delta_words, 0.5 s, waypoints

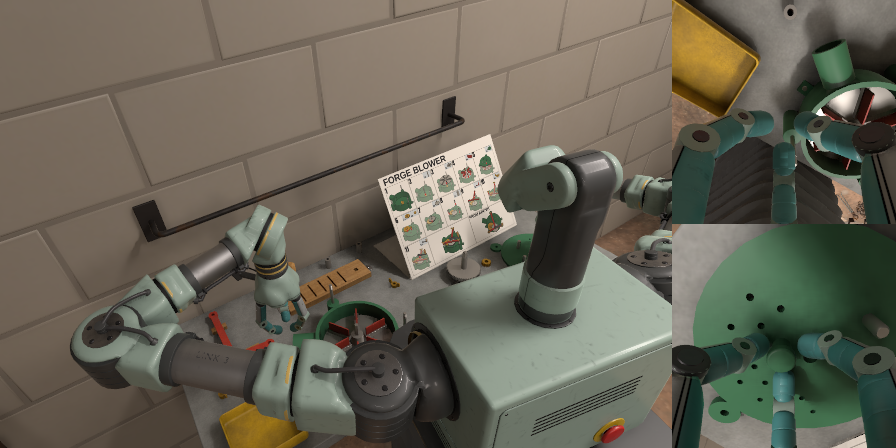R 521 849 947, 0 100 0, -77 0 64, 26, tips 0 -21 147, 18 10 147, -18 10 147. L -170 677 595, 0 100 0, -11 0 99, 19, tips 0 17 146, 15 -9 147, -15 -9 146. Base. Camera 876, -6 59 81, 100 10 0

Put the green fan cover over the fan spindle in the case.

R up 1 ccw 1 close 26t500513496i485491495m515491495 L right 0 tipaway 0 close 1t500500500i499500499m500500500 B500500500
